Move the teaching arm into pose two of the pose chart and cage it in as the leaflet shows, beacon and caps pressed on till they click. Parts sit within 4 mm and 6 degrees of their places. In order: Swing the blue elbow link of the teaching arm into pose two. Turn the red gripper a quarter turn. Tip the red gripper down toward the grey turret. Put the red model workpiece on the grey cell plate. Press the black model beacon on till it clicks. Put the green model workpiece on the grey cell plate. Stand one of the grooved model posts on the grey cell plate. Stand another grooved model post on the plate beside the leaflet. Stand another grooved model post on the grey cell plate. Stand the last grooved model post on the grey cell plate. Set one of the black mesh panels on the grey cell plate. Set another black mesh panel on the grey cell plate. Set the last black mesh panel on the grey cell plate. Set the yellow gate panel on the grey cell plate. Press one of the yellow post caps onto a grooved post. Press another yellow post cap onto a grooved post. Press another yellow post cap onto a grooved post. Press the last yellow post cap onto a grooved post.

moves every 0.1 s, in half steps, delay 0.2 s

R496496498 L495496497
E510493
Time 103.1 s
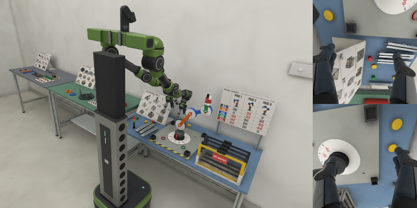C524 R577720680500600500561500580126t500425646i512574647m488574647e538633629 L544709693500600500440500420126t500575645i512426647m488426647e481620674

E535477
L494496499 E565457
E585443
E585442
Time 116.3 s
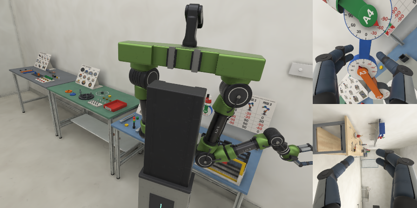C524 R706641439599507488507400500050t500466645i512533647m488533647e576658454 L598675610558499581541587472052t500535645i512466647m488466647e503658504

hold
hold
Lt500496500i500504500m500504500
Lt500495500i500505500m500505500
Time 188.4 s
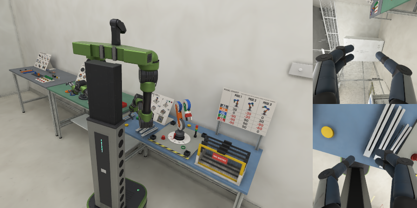C524 R456725665518598510598483489046t500468645i512531646m488531647e484681576 L293662680419507557506600495050t500534646i512467646m488468646e397679605

B500537515
B500531512
B500523509
B500515506
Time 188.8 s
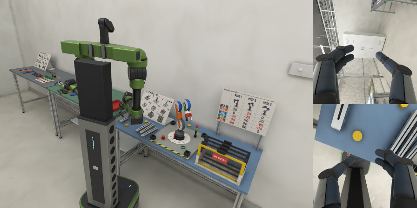C524 R434725673517598511598483494046t500468645i512531646m488531647e468681585 L270662680416508553506600496050t500534646i512467646m488468646e380679610

hold
hold
hold
hold
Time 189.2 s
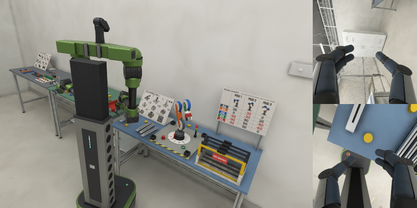C524 R428725675517598511598483495046t500468645i512531646m488531647e464681587 L263662679415508552506600496050t500534646i512467646m488468646e376679610

hold
hold
hold
hold
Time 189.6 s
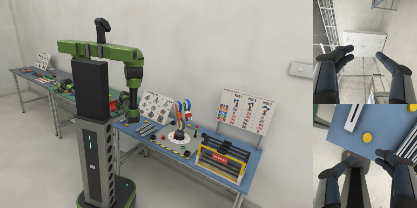C524 R429725675517598511599484495046t500468645i512531646m488531647e464681587 L264662679415507552506600496050t500534646i512467646m488468646e376679611

hold
R517506520499508503500
R533514544499516503500
R552524576497528505500
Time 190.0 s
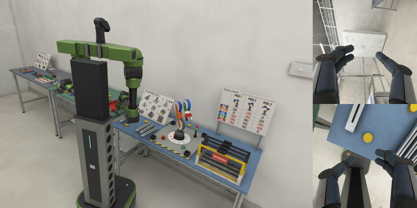C524 R428725675517598511599484495046t500468645i512531646m488531647e464681587 L264662679415507552506600496050t500534646i512467646m488468646e376679611

R568532598496534508500
R579534611497538509500
R584534616497540511500
R588532614498540513500
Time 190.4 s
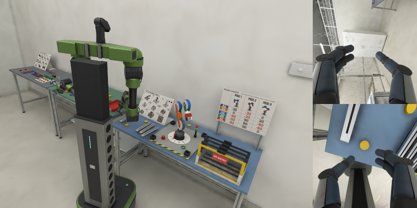C524 R436729687515599507597487481046t500468645i512531646m488531647e463680597 L264662679415507552506600496050t500534646i512467646m488468646e376679611

R590532614499540515500
R594530612499542515500
R591528609497540516500
R581522593499536515500
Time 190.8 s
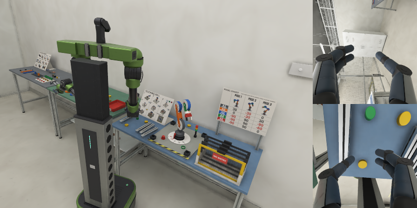C524 R450735705508600502592493460046t500468645i512531646m488531647e465677613 L264662679415507552506600496050t500534646i512467646m488468646e376679611

R565516576500528513500
R543510547501518508500
R522504522501510504500
hold
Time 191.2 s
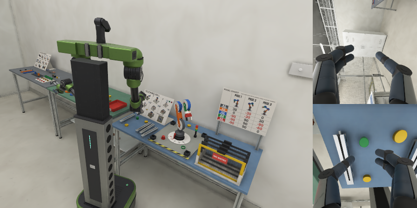C524 R462739720501600500583499444046t500468645i512531646m488531647e469672626 L264662679415507552506600496050t500534646i512467646m488468646e376679611

hold
hold
hold
R497522499
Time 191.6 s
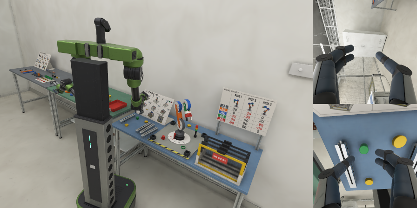C524 R464739722499600500581500441046t500468645i512531646m488531647e469671626 L264662679415507552506600496050t500534646i512467646m488468646e376679611

R494544500
R493560498
R494564500
R496560499
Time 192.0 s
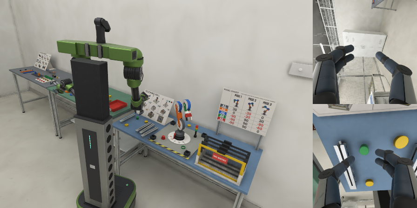C524 R463743722500600500581500441046t500468645i512531646m488531647e469670628 L264662679415507552506600496050t500534646i512467646m488468646e376679611

R497552497
R501534497
hold
R501506497
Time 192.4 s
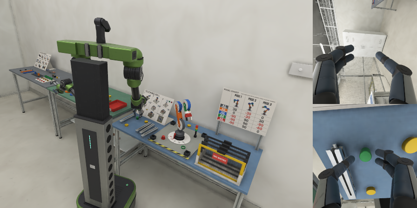C524 R463753722500600500581500442046t500468645i512531646m488531647e469669631 L264662679415507552506600496050t500534646i512467646m488468646e376679611

Rt500504500i500496500m500496500
Rt500505500m500495500
Rt500505500i500496500
Rt500505500i500496500m500495500
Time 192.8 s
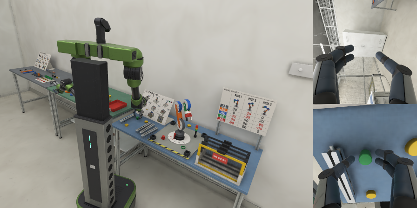C524 R463754722500600500581500441043t500469646i512530646m488530647e469669631 L264662679415507552506600496050t500534646i512467646m488468646e376679611

Rt500505500i500496500m500495500
Rt500505500i500496500m500495500
Rt500505500i500496500m500495500
Rt500505500i500496500m500495500
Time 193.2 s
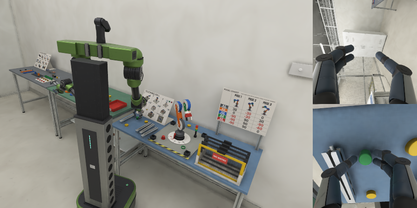C524 R463754722500600500581500441032t500476645i512525646m488524646e469669631 L264662679415507552506600496050t500534646i512467646m488468646e376679611

Rt500505500i500496500m500495500
Rt500501500i500496500m500500501
Rt500499500i500496501m500501500
Rt500502499i500501500m500498499
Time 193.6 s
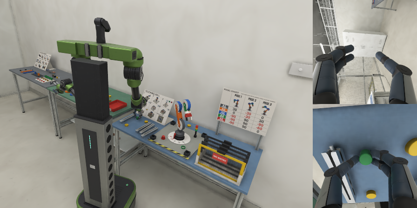C524 R463754722500600500581500441024t500480646i512521646m488520647e469669631 L264662679415507552506600496050t500534646i512467646m488468646e376679611

Rt500515494i500492497m500488496
Rt500525489i500484494m500481493
R499496498t500525489i500482493m500480493
R499488498t500523489i500481493m500479492
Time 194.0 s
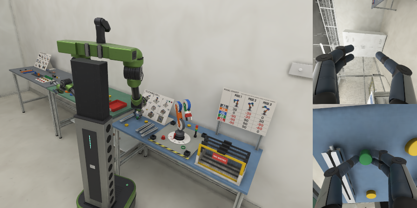C524 R463754722500600500581500441021t500482645i512520646m488520647e469669631 L264662679415507552506600496050t500534646i512467646m488468646e376679611

R499478498t500523489i500480492m500478491
R501466497
R501456497t500524489i500479492m500477491
R501454497t500524488i500479491
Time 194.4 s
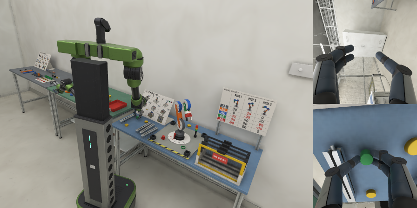C524 R463752722500600500581500442020t500483644i512520646m488520647e469669630 L264662679415507552506600496050t500534646i512467646m488468646e376679611

R501456497t500525488i500478491m500476490
R501468497
Rt500526487i500477491m500475490
Ri500477490m500475489
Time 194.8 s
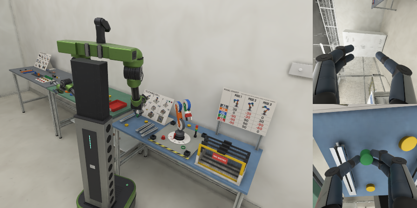C524 R463746722500600500581500441020t500483644i512520646m488520647e469671628 L264662679415507552506600496050t500534646i512467646m488468646e376679611

Rt500527486i500476490m500474489
hold
Rt500528485i500475489
R498496494t500529485m500473488
R498488473499502498500t500529484i500474488
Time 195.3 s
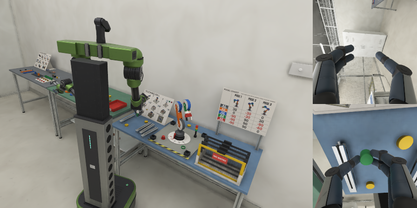C524 R463744722500600500581500441019t500483644i512520646m488520646e469671627 L264662679415507552506600496050t500534646i512467646m488468646e376679611

R497480446499506498500m500472487
R497468415497510499500
R496458392496514499500
R495458394496512499500
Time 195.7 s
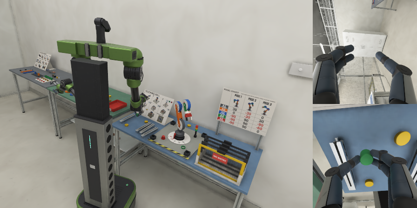C524 R462742716500600500580500439019t500483644i512520646m488519646e468674620 L264662679415507552506600496050t500534646i512467646m488468646e376679611

R495464409496510499500
R497476440
R500488468497504499500
hold
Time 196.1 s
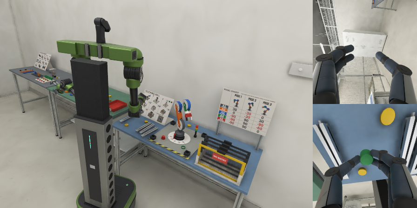C524 R462736701501600498576498435019t500483644i512520646m488519646e467679605 L264662679415507552506600496050t500534646i512467646m488468646e376679611

hold
hold
hold
hold
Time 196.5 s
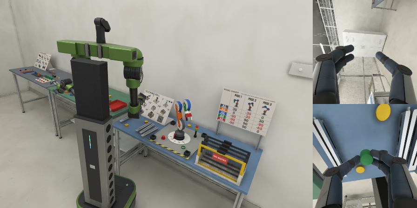C524 R462736700501600497575497434019t500483644i512520646m488519646e467679604 L264662679415507552506600496050t500534646i512467646m488468646e376679611

R499498498 B498495493
B493486481
B488476468
B483468456
B479460445
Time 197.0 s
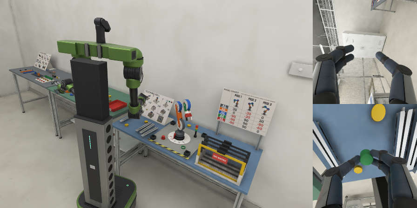C524 R468736695501600497573497431019t500483644i512520646m488519646e472679596 L270663683417508555506600495050t500534646i512467646m488468646e382679608

B475454436
B472450430
B471448427
B471447426
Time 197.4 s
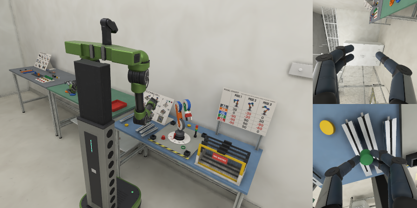C524 R502736666500600497560497420019t500483644i512520646m488519646e487679566 L304662688428507569505600495050t500534646i512467646m488468646e402679595

Rt500528486i500473488 B471449427
B473452431
B476456438
B480462447
